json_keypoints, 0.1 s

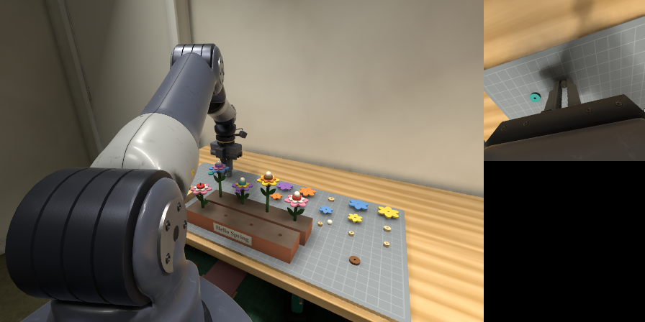R 643 273 23, 0 0 -100, -1 -100 0, 13. Base. Camera -31 -192 421, 79 47 -39, 50 -86 -1
{"arm": {"points": [643.2, 273.2, 143.2, 642.8, 289.8, 23.2, 642.5, 256.9, 23.2]}, "base": [0.0, 0.0, 0.000]}

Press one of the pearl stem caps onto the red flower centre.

{"arm": {"points": [642.2, 272.8, 152.0, 641.8, 286.1, 32.0, 641.7, 260.0, 32.0]}}
